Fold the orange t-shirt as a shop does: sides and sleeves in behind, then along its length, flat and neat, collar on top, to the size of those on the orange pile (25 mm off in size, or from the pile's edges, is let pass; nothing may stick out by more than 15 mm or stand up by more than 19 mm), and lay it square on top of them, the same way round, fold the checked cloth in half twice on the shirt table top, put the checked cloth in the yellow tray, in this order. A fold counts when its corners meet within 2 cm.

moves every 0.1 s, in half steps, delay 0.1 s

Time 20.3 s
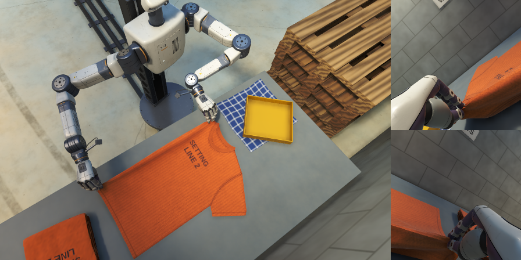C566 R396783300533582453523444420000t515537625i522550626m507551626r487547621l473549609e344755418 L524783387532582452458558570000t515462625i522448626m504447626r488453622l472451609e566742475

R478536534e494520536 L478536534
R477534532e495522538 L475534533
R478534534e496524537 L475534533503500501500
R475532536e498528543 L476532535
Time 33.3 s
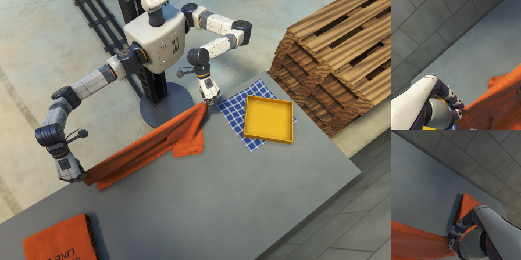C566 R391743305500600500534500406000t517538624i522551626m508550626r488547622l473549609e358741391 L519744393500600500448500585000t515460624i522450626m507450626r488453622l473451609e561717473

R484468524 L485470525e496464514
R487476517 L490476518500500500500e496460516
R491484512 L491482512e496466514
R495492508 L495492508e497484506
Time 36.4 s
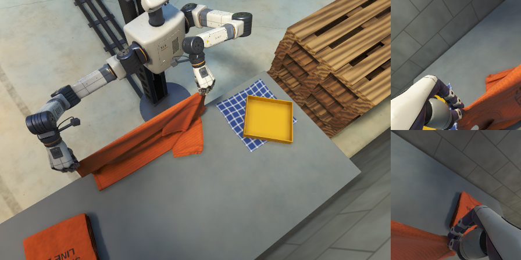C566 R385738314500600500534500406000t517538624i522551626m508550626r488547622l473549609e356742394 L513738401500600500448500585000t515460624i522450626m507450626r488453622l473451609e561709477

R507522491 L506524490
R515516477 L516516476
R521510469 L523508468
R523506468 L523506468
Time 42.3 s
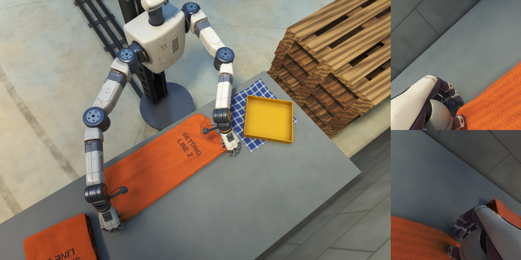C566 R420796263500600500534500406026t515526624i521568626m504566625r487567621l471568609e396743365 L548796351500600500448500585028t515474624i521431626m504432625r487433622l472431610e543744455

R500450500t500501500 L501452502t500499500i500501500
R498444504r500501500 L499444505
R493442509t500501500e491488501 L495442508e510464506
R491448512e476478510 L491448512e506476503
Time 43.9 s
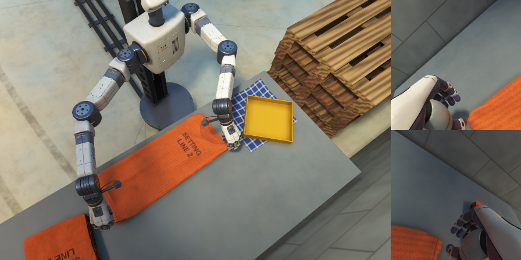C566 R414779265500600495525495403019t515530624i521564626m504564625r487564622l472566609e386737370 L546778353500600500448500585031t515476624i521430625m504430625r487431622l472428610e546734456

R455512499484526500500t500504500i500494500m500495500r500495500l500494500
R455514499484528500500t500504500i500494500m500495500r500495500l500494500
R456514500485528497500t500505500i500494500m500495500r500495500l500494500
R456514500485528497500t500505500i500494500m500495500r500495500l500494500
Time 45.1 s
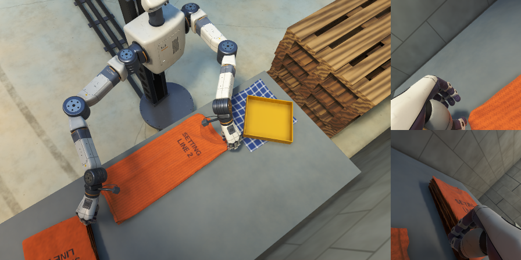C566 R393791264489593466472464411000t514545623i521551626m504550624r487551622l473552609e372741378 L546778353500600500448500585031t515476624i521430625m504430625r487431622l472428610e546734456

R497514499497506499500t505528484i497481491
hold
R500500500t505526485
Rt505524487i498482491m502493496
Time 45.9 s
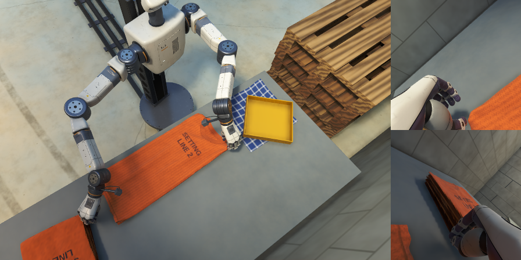C566 R392795264487593464468462413000t514548622i521553626m504550625r487551622l473552609e373742377 L546778353500600500448500585031t515476624i521430625m504430625r487431622l472428610e546734456

R488502495503500501500t505526485m501492496
R488502495
R489500493500500500500
R489500493
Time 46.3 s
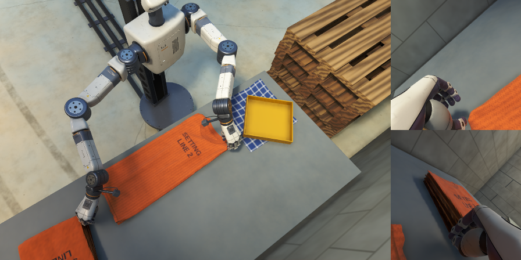C566 R389795263487593466467463413000t514549622i521552626m504550625r487550621l473552609e374742377 L546778353500600500448500585031t515476624i521430625m504430625r487431622l472428610e546734456

R490500494
R488500495
R488500495
R487500494
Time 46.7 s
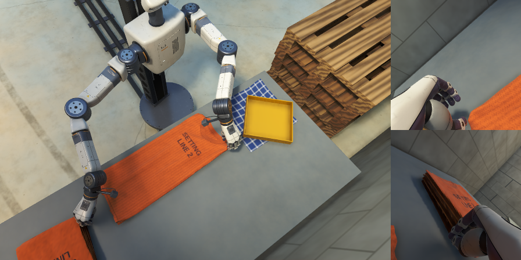C566 R387795262487593465467463413000t514549622i521552626m504550625r487550621l473553609e374742377 L546778353500600500448500585031t515476624i521430625m504430625r487431622l472428610e546734456

R487500494
R487500494
R490500494
R490500494
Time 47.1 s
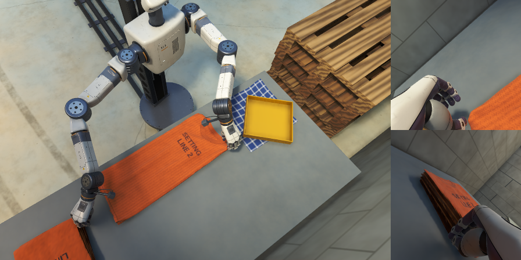C566 R385795261487593465467463413000t514549622i521552626m504550625r488549621l473553609e374742377 L546778353500600500448500585031t515476624i521430625m504430625r487431622l472428610e546734456

R490500494
R488502495
R490502494
R490500494
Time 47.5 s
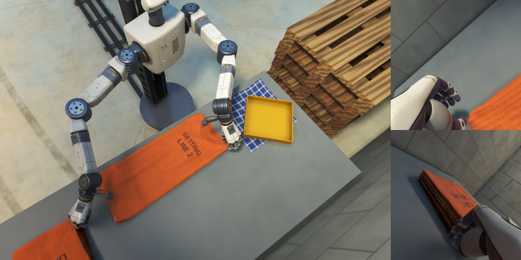C566 R383795260487593465467463413000t514549622i521552626m504550625r488549621l472553609e374742376 L546778353500600500448500585031t515476624i521430625m504430625r487431622l472428610e546734456

R494500497
hold
hold
R502492503498500501500
R505480509497498502500
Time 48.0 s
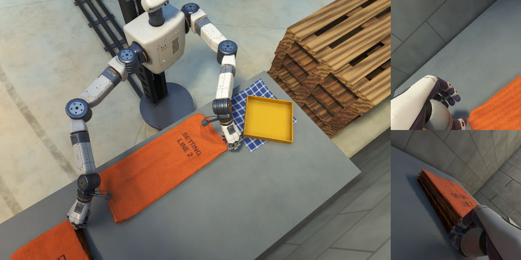C566 R382795259487593465467463413000t514549622i521552626m504550625r488549621l472553609e375742376 L546778353500600500448500585031t515476624i521430625m504430625r487431622l472428610e546734456

R507464512492496502500
R501452509490496503500
R481446500490496503500
R460450487490496503500
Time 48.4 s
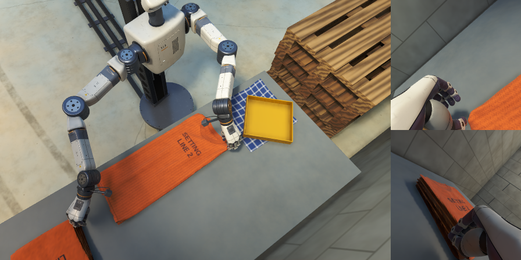C566 R382788261486591461470458414000t514549622i521552626m504550625r487551622l472553609e371741379 L546778353500600500448500585031t515476624i521430625m504430625r487431622l472428610e546734456

R440468473490496503500 L500500500
R431484466492496502500
R437500468494498501500
R447506473
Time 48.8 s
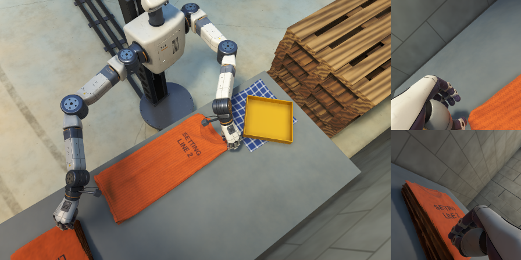C566 R372781256485588455473453416000t514549622i521552626m504550625r487551622l472553609e370741379 L546778353500600500448500585031t515476624i521430625m504430625r487431622l472428610e546734457

R467512483497500502500
R478512490
R490510494
hold
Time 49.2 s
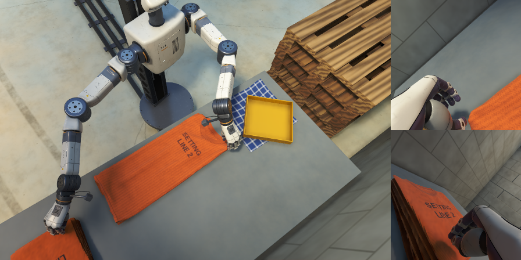C566 R364783252485587453474450417000t514549622i521552626m504550625r487551622l472553609e374742377 L546778353500600500448500585031t515476624i521430625m504430625r487431622l472428610e546734457

hold
hold
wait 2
R501502502
R503506501499498498500
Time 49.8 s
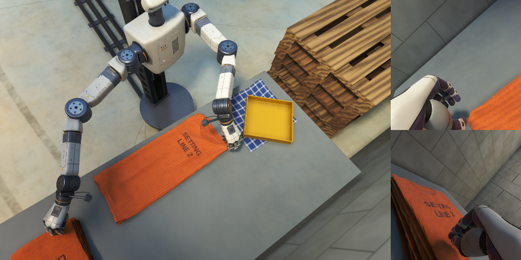C566 R363783251484587453474450417000t514549622i521552626m504550625r487551622l472553609e374742376 L546778353500600500448500585031t515476624i521430625m504430625r487431622l472428610e546734456

R501508502
R500510500
R500510500
R500510500
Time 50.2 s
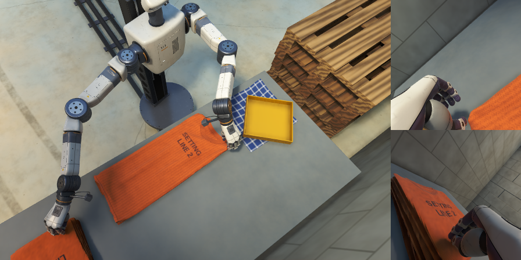C566 R363785252485587452474450417000t514549622i521552626m504550625r487551622l472553609e374742377 L546778353500600500448500585031t515476624i521430625m504430625r487431622l472428610e546734456

R500510500
R500510500t505525486i498478491r500496500l500498500
R500512500t505520489i498481492m501493496l500496500
R500516500t504515493i498484494m501495498
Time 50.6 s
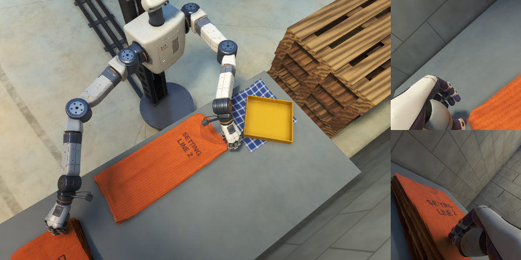C566 R363786252485586452474450418000t513549622i521552626m504550625r487549622l472552609e374743376 L546778353500600500448500585031t515476624i521430625m504430625r487431622l472428610e546734456

R502516499t503510496i499488495m500496498
R499500498t503505498i500490496m500498499
R499498498t503500500i502493498m500498499r500504500l500504500
Rt503504499i500493497
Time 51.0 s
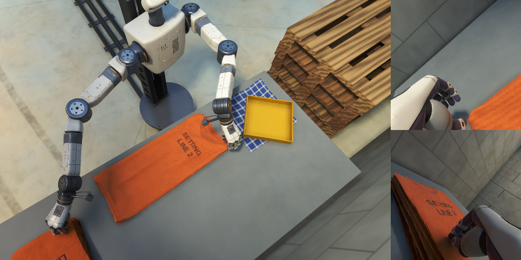C566 R363787252485586452474450417000t513547622i521552626m504550625r487547622l473549609e375743376 L546778353500600500448500585031t515476624i521430625m504430625r487431622l472428610e546734456

Rt502506498i499492497m501497499
Rt502507498
Rt503508497i498491496
Rt503508497i498490496m500496498
R502506499t503509497
R502508499t503508497
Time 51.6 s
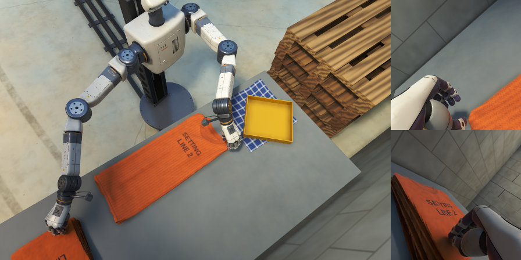C566 R363786252485587452474450417000t514548622i521553626m504551626r487551622l473553609e374743376 L546778353500600500448500585031t515476624i521430625m504430625r487431622l472428610e546734456

R501510497t502502499i499490497m500498499r500496500l500496500
R499510498t502500500i499491497
R498508504
R495508512t502500500i500494498r500503500l500503500
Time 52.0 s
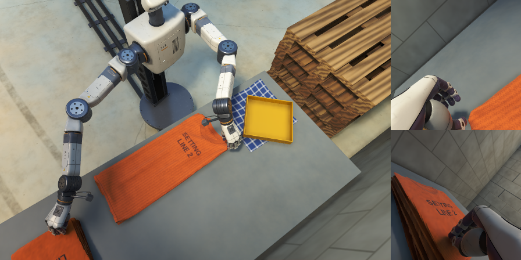C566 R363787252486586452474450418000t513548622i521553626m503551625r487548622l472550609e374743376 L546778353500600500448500585031t515476624i521430625m504430625r487431622l472428610e546734456

R492508521t502501500
R490508529t502502500i499494498m501498499l500503500
R487508538t502503499
R485510541
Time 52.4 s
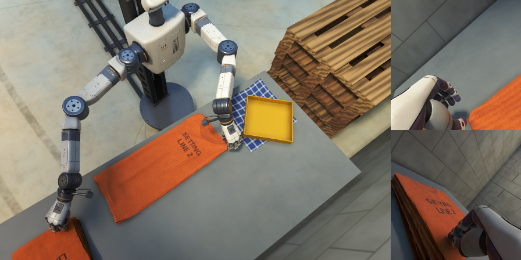C566 R362787256486586452474450418000t514547622i522552626m504551625r487551622l472553609e370742380 L546778353500600500448500585031t515476624i521430625m504430625r487431622l472428610e546734457

R484510540t502504498i499492497m500497498
R485510534t503506498i499491497m500496498
R490510527t503508497i499490496
R492510518t503511496i499489496m501495498
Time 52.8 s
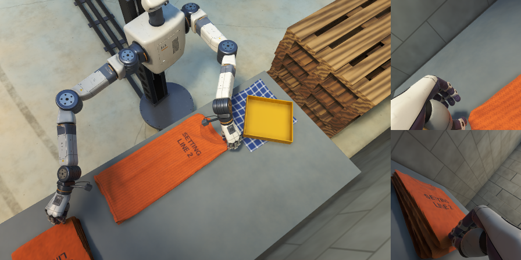C566 R360787263486586451474449418000t513548622i521552626m504551625r487551622l473553609e362740387 L546778353500600500448500585031t515476624i521430625m504430625r487431622l472428610e546734457

R494506510t503506498i499491497m501497499l500498500
Rt502503499i499489496r500496500l500496500
Rt501499501i499493498m500498499r501500500l500501500
Rt501500500l500502500
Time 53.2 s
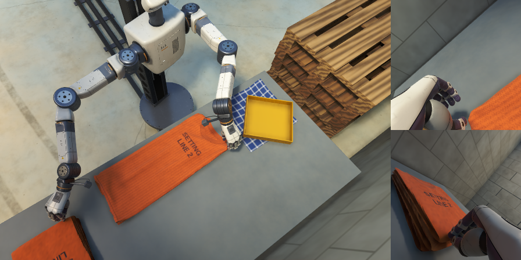C566 R359788266486586452474450418000t514548622i522553627m504551626r487551622l472551609e360739389 L546778353500600500448500585031t515476624i521430625m504430625r487431622l472428610e546734457

Rt501502500i498491497r500498500l500499500
R501502502t501499500i499494498m500501499r499500500l499500501
R502496503504500500500t501484502i500509501m500511501r498513502l497512502
R504486507506500499500t501470502i501527501m499528501r498531501l498528501
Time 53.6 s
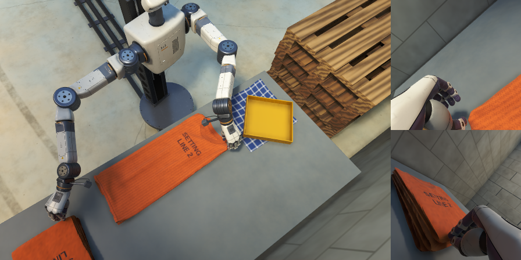C566 R359788266485586452474450417000t514546623i522553626m504551626r487549622l472551610e360739389 L546778353500600500448500585031t515476624i521430625m504430625r487431622l472428610e546734456

R506476510508500498500t501466501i500531499m499531500r499532500l500530500
R507472512508500498500t500475500i499524498m500522499r501521498
R506476510508500498500i498512497m501511498r502509498l501512498
R506484506i499504499r502504499l502505498
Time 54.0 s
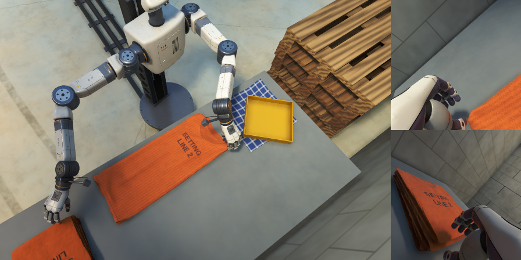C566 R360784268486589456473454415051t515514625i522580626m503581626r486581623l471582611e359738390 L546778353500600500448500585031t515476624i521430625m504430625r487431622l472428610e546734456

Rm501502500
hold
Rl500501500
hold
Rt501500500i500501500
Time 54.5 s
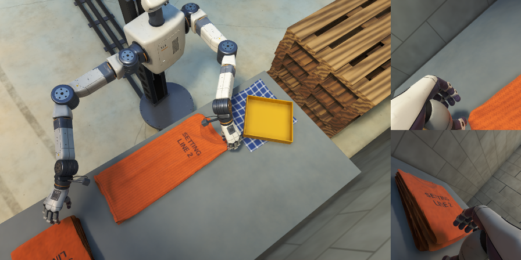C566 R361782269487590458473456414060t515509625i521584625m504585625r488585622l473587609e358738391 L546778353500600500448500585031t515476624i521430625m504430625r487431622l472428610e546734456

Rt516507501i501510499m500504501r500501500
Rt543531493i502528494m499518501r499511500l499503499
Rt554555477i504548481m500543495r497532496l495513495
Rt539571460i505546475m500559479r496550484l491522489
Rt502569455i503528482m501548477r496543481l490528482
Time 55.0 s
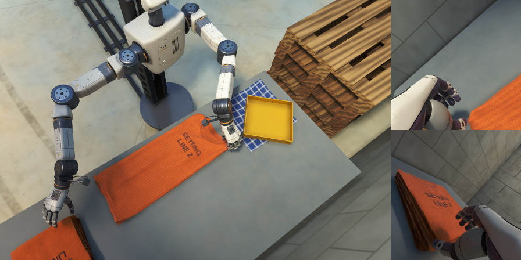C566 R361782269487590458473456414058t555534620i523611620m504604627r487597622l471591608e358738391 L546778353500600500448500585031t515476624i521430625m504430625r487431622l472428610e546734456

Rt486546468i502511491m500526482r498523485l492524481
Rt485522484i501506494m500509491r499510491
Rt492507495r499507492
R500502500t495502500m500502498r499506494
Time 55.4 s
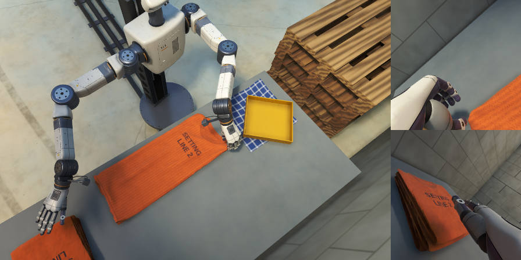C566 R361782269487590458473456414029t560601575i526641601m504652604r483639603l461622587e358738391 L546778353500600500448500585031t515476624i521430625m504430625r487431622l472428610e546734456

R501506495t497502500l500500499
R504514486503500501500t498501501
R509524476
R514532469502498499500l500499501
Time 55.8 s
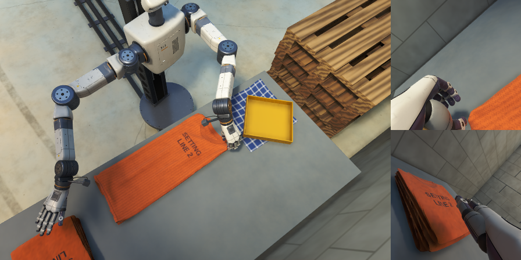C566 R361783268487590459473457414029t556604574i527643597m504654602r482645597l461621587e359738390 L546778353500600500448500585031t515476624i521430625m504430625r487431622l472428610e546734456

R516540460502496499500t498501500l499502497
R516544456503496498500t497501500
R516544460t500500499
R512540470503498501500t501500500
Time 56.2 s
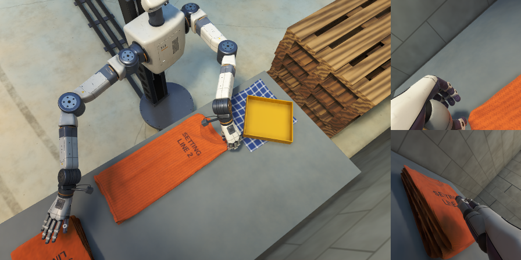C566 R364791260489591460475459412029t555604575i527643597m504654602r482645597l461620589e368741382 L546778353500600500448500585031t515476624i521430625m504430625r487431622l472428610e546734456

R508532482
R502524492
R501514497
hold
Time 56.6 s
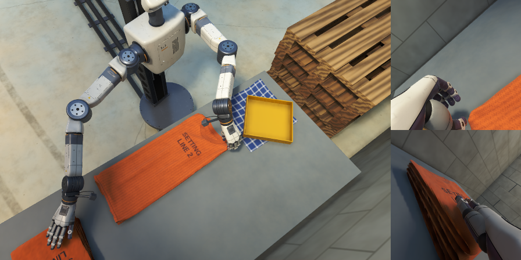C566 R366798256489592461476460412029t556604574i527643597m504654602r482645597l460620588e374744376 L546778353500600500448500585031t515476624i521430625m504430625r487431622l472428610e546734456

hold
hold
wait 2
R498506501
R500512500
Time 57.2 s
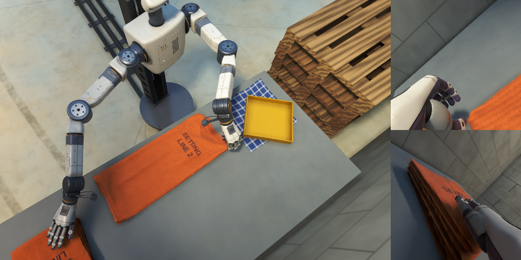C566 R366799256489592461476460412029t556604574i527643597m504654602r482645597l460620588e375745376 L546778353500600500448500585031t515476624i521430625m504430625r487431622l472428610e546734456

R500516500
R500516500
R499514503
R501514502
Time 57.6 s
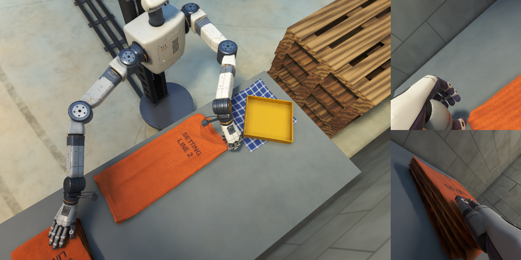C566 R366802256489592461476460412029t556604574i527644597m504654602r482645597l460621588e376745376 L546778353500600500448500585031t515476624i521430625m504430625r487431622l472428610e546734456

R501516502i500500499
R500516500l500502497
R502514499i500499501l500502497
R503512501l500502497
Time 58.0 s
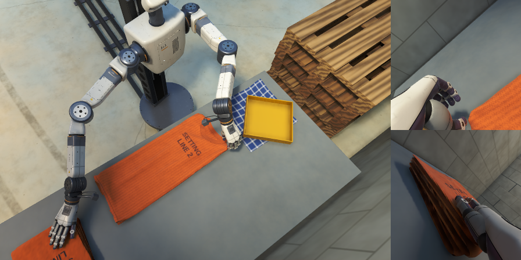C566 R366803256488591460476459412031t556604574i527645595m504655600r482646596l460622587e376746375 L546778353500600500448500585031t515476624i521430625m504430625r487431622l472428610e546734456

Rm500498502l499501497
R501510502i499498503r500498502l499501497
Rm500497503l499501496
Ri499497503m500497504r501498503
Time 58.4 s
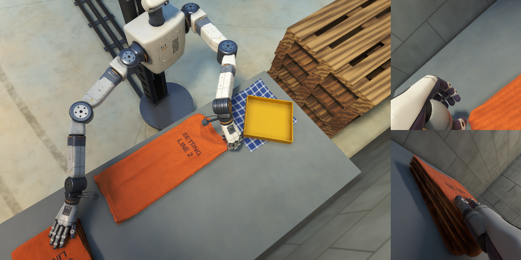C566 R366804256488591460476458412031t556604574i527645595m504655600r482646596l460622586e376746375 L546778353500600500448500585031t515476624i521430625m504430625r487431622l472428610e546734456

Rm500496504
R502510503i500497503r501497503l500500501
R501514509m500496505r500497503l500501500
R497516515i500497504l500500501
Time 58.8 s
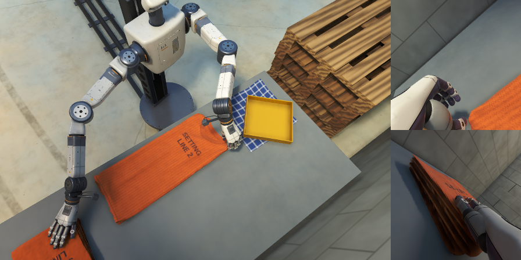C566 R366804256488591460476458412030t556604574i527644595m504654600r483646596l460624583e376746375 L546778353500600500448500585031t515476624i521430625m504430625r487431622l472428610e546734456

R495514524m500496505l500499501
R493512527r500497504
R493512527i499496505m499495506
R494514525r500496504
